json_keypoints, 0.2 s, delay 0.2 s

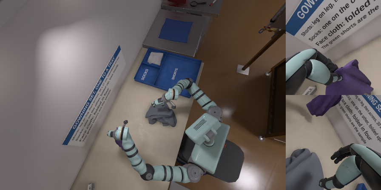R 536 -80 181, 0 1 -100, 84 55 0, 52, tips 13 7 104, 18 72 106, 3 71 106. L 693 269 254, 0 0 -100, -88 -47 0, 2, tips 14 -28 105, 18 -43 106, 4 -43 106. Base. Camera 390 227 1213, 27 -29 -92, -87 -49 -10
{"right": {"points": [535.6, -80.7, 300.9, 505.7, -99.5, 180.8, 565.9, -60.2, 181.1], "thumb": [12.6, 7.1, 104.4], "index": [17.9, 72.0, 105.5], "middle": [3.2, 71.2, 105.6]}, "left": {"points": [692.8, 269.7, 373.9, 683.3, 264.3, 253.8, 702.8, 274.6, 253.9], "thumb": [13.8, -28.5, 105.4], "index": [18.5, -43.0, 105.8], "middle": [3.6, -43.2, 105.8]}, "base": [0.0, 0.0, 0.000]}

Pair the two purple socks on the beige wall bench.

{"right": {"points": [535.6, -80.6, 300.9, 505.5, -99.6, 180.7, 566.1, -60.2, 181.0], "thumb": [12.7, 6.8, 104.4], "index": [18.0, 72.0, 105.5], "middle": [3.2, 70.6, 105.7]}, "left": {"points": [700.4, 273.4, 364.3, 691.8, 268.4, 244.3, 709.5, 277.8, 244.3], "thumb": [19.5, -72.9, 76.9], "index": [13.3, -12.7, 86.7], "middle": [4.3, -27.3, 96.5]}}
